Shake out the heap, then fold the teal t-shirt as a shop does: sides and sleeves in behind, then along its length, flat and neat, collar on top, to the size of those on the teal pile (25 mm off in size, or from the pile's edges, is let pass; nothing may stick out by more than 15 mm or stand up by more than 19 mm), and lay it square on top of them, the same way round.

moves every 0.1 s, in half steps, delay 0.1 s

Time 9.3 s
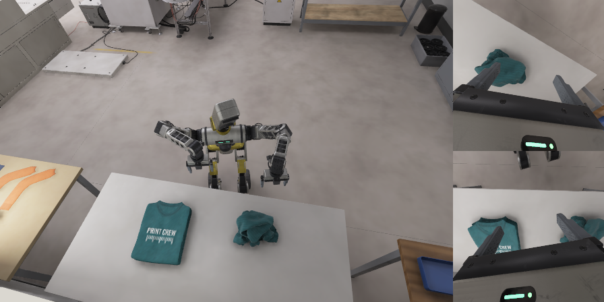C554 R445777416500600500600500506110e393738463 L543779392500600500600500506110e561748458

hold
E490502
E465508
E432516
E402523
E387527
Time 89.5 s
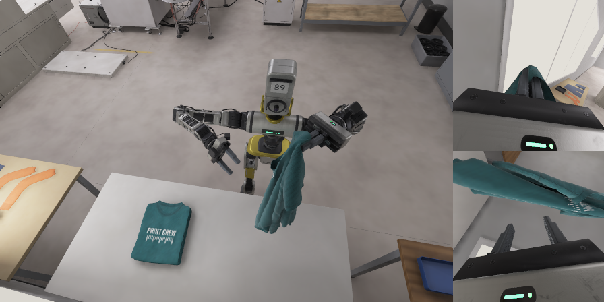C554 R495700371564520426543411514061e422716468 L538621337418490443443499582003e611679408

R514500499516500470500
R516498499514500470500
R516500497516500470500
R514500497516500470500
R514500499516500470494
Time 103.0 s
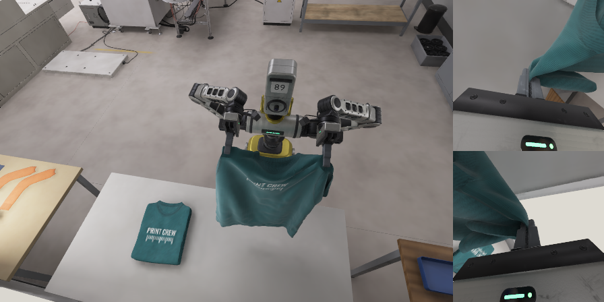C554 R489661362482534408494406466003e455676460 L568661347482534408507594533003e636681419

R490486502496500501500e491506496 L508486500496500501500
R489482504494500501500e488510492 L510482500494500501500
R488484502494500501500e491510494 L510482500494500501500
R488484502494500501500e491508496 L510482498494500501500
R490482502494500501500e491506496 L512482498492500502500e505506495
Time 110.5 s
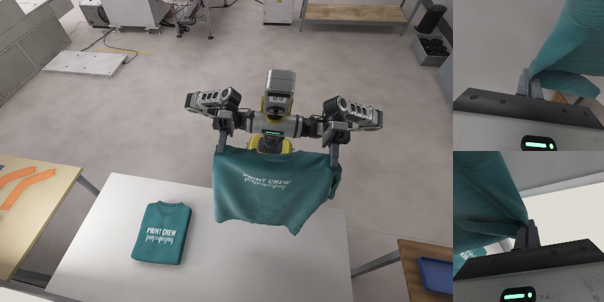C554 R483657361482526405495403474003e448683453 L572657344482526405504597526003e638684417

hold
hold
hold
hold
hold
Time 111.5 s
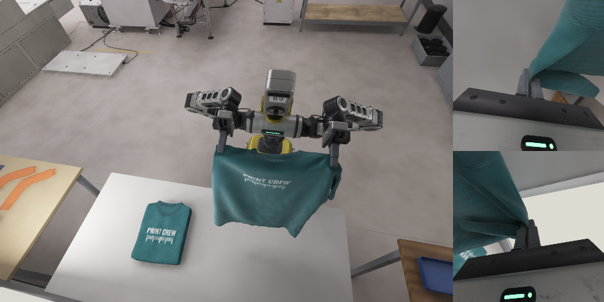C554 R483657361482526405495403474003e448683453 L572657344482526405504597526003e638684417

hold
hold
hold
hold
hold
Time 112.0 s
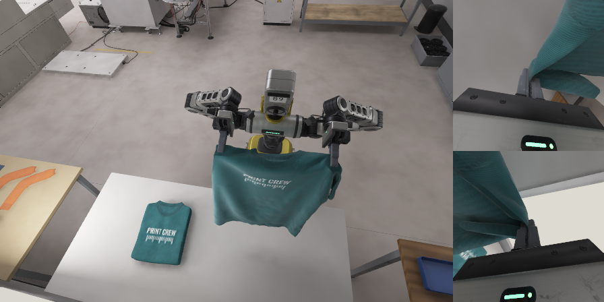C554 R483657361482526405495403474003e448683453 L572657344482526405504597526003e638684417

hold
hold
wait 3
B500500495
B500500488
B500500481
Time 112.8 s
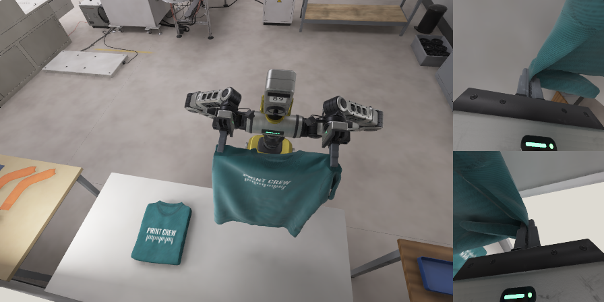C554 R483657361482526405495403474003e448683453 L572657344481526405504597526003e637684416

B500500474
R499500502 B500500467
L498498501 B500500460
B500500453
B500500447
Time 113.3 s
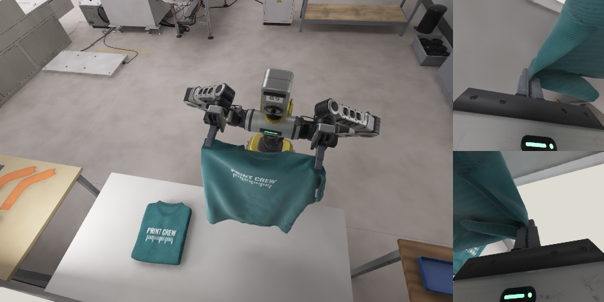C554 R471657369472526408492403475003e446683464 L557657342471526408507597525003e630684407

R498500501 L498500501 B500500442
B500500437
R498500501500502500500 B500500432
B500500428
B500500424
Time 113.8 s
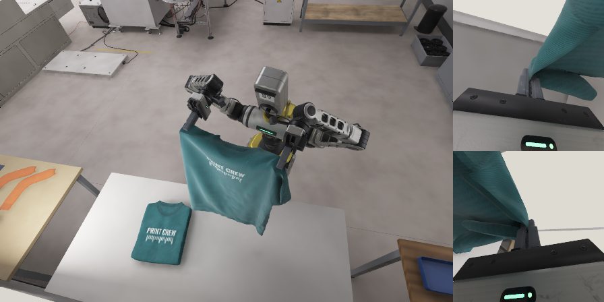C554 R448657390451526417487403477003e446683488 L526657344451526417513597523003e612684391

R501498502 B500500421
B500500419
B500500418
B500500417
B500500416
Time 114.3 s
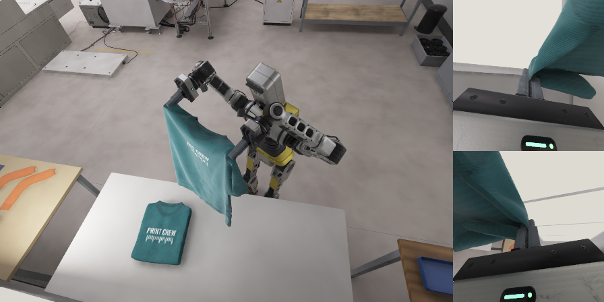C554 R427657424429526435481403482003e454683518 L488657357429526435519597518003e584684377

R499500502 B500500416
B500500417
B500500419
B500500421
B500500423
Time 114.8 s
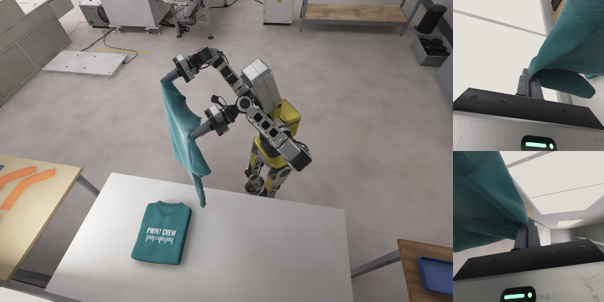C554 R416657469411526463476403490003e475683551 L451657385411526463524597511003e545684371

B500500427
B500500431
B500500436
R500498498 B500500441
B500500446
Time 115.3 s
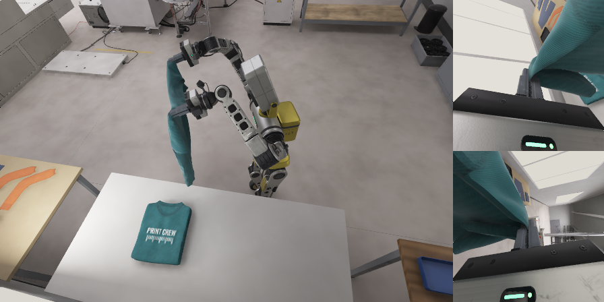C554 R418657501405526485474403496003e493683565 L432657411405526485526597505003e523684374

R500500498 B500500452
B500500459
L502500498 B500500466
R500500498 B500500472
B500500479
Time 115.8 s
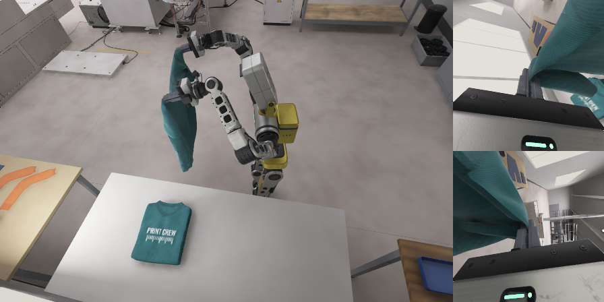C554 R424657523403526502474403500003e508683573 L422657433403526502526597500003e506684381

B500500486
R500500498 L500500498
B506500499
B518500500
B533500500
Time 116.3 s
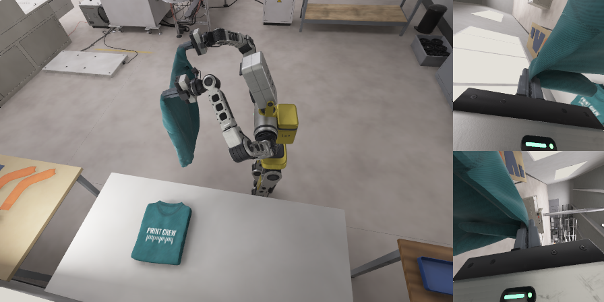C554 R426656528404526506474403502003e512683575 L420656438404526506526597499003e501684382

B546500500
B555500500
R496500500 B559500499
B559500499
R502498500500498500500 B554500500
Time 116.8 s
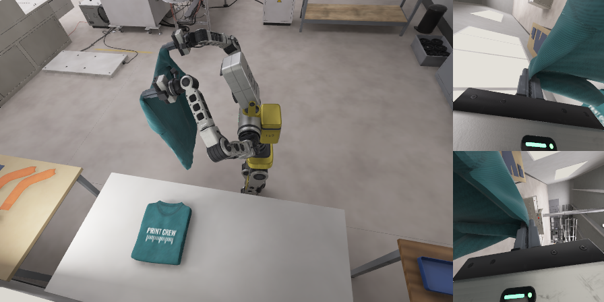C554 R401657530404526507474403502003e487682576 L395657440404526506526597499003e476684384

B546500500
R504498500 B534500500
B520500500
hold
B499500504
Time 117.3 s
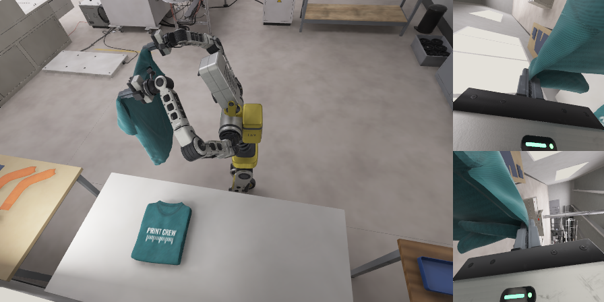C554 R377657532404527506473404501003e465683578 L372657441404526506526596499003e454684386

B498500511
B500500518
L496502498 B501500524
B501500530
L504498498 B500500536
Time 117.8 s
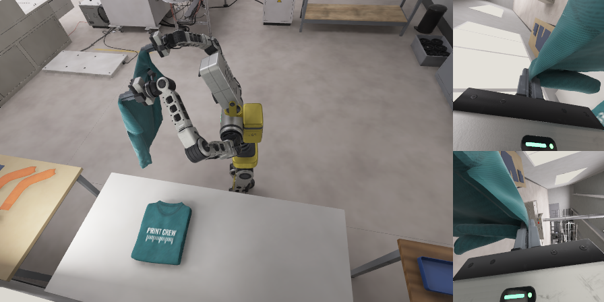C554 R376657526404526501474404500003e461683576 L375657435403526501526597500003e459684383

R502498498 L504498498 B500500542
B500500547
B501500553
L500500498 B500500558
R500500498 B500500562
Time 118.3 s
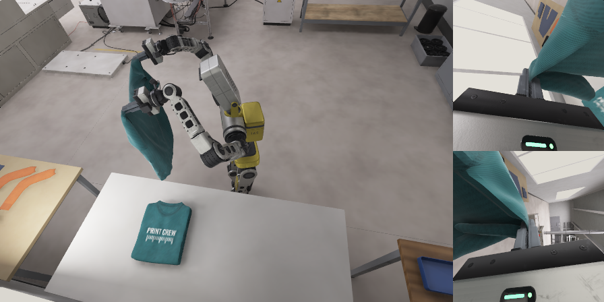C554 R370657501405526483474404495003e441683565 L386657412405526483525597505003e480684376

B500500566
B500500570
B500500574
L501500498500498500500 B500500577
B500500580
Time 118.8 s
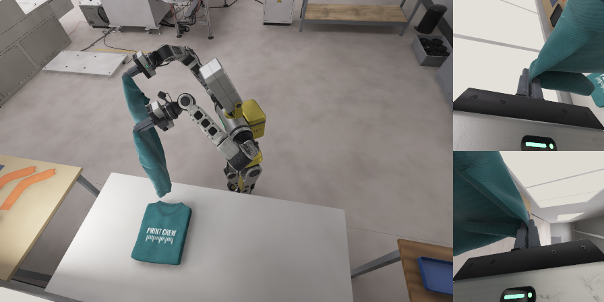C554 R369657470412526462476404489003e425682550 L405657387411526462524597511003e502684374

B500500582
B500500583
B500500584
B500500585
B500500585
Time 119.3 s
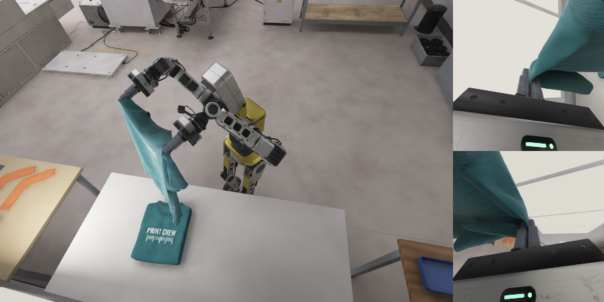C554 R379657429428526436480404483003e407682523 L439657361428526436519597518003e535684379

B500500585
B500500584
B500500583
B500500581
B500500579
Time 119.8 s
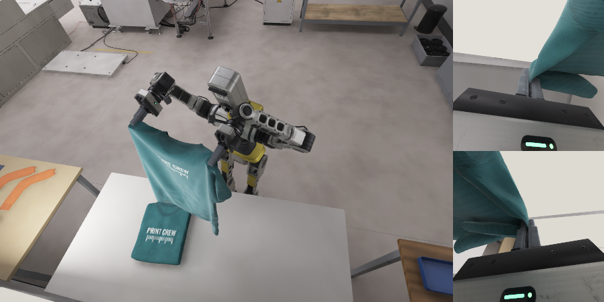C554 R401657393451526417487404477003e399682491 L480657347451526416513597523003e565684394

B500500576
B500500572
B500500569
B500500565
B500500560
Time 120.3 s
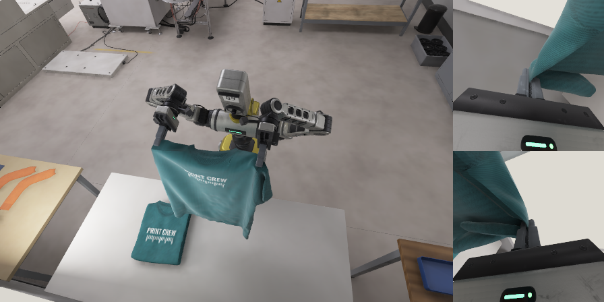C554 R430657368477526406494404474003e400682461 L518657346477526406506597525003e587684415

B500500555
L498500500 B500500551
B500500546
B500500540
R498500502 B500500533
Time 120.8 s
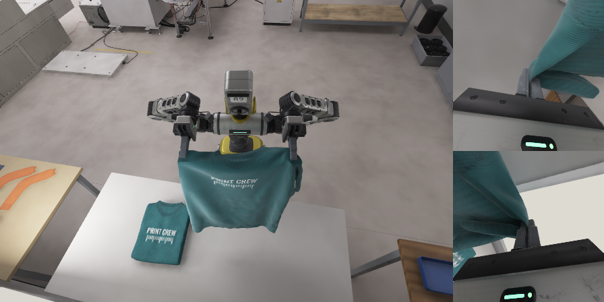C554 R456657354498526404499404474003e407682438 L547657352498526403500597526003e600684436

B500500527
L498500500 B500500521
B500500515
R498500500 L498500500 B500500509
hold
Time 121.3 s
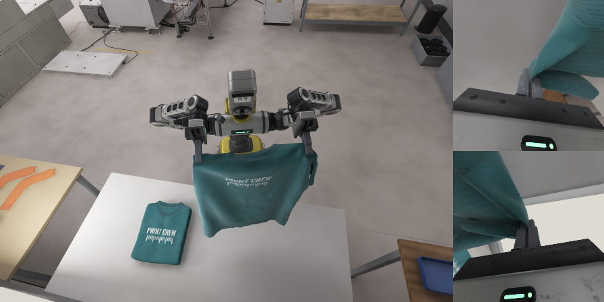C554 R466657351505526404502404474003e410683432 L557657356506526404498597526003e602684443

hold
hold
hold
hold
hold
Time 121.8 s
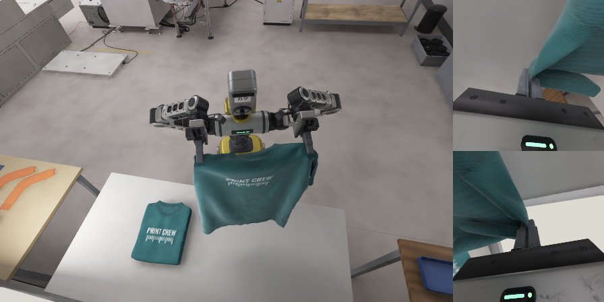C554 R467657351506526404502404474003e410683431 L557657357506526404498597526003e602684443

hold
hold
hold
hold
R498502498500498504500 L496502506502498504500
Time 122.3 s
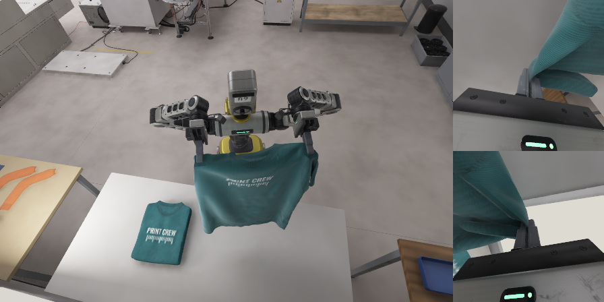C554 R467657351506526404502404474003e410683431 L557657357506526404498597526003e602684443

R494506494502498506500 L493506514506496506500
R492508490504496506500 L489506518508494508500
R492506490504496508500 L489506518508494508500
R492506490502496510500 L489508520510494510500
R493508488502496510500 L489508522510494510500
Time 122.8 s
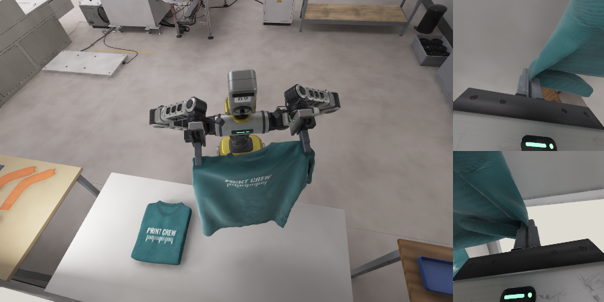C554 R465658349507528404507404472003e410684431 L555658360508531405492595530003e601682444

R493510488504494508500 L487510521510492510500
R491510488504494508500 L485510521510492510500
R491510488504494510500 L485510523511492513500
R493510486503496512500 L485510525511492513500
R493510486503496512500 L483510525511492513500
